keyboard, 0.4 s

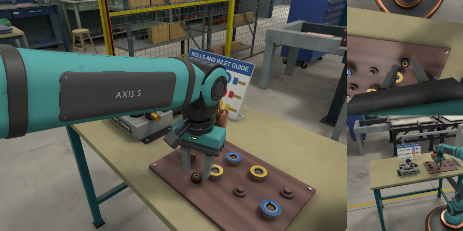R 46 407 435, -1 100 0, -88 0 48, 42. Camera 443, -1 51 86, 100 2 0

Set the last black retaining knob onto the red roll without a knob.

> f15
